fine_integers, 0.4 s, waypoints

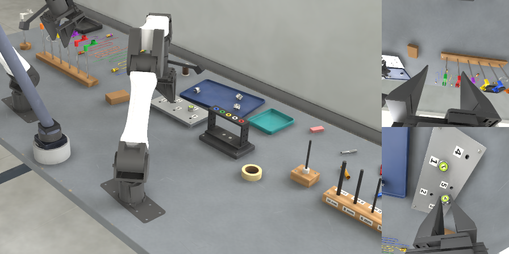R 424 -9 48, -4 -4 -100, -76 -65 5, 19. L 215 318 189, 32 -1 -95, 1 100 -1, 75. Camera -579 -1245 885, 57 65 -51, 76 -65 3
42439,-920,4843,28082,-12956,-252,1909,21480,31751,18905,72,28154,-133,7500

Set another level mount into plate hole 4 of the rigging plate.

41644,-245,4786,26128,-12882,5244,1654,21484,31742,18883,69,28172,-127,7500
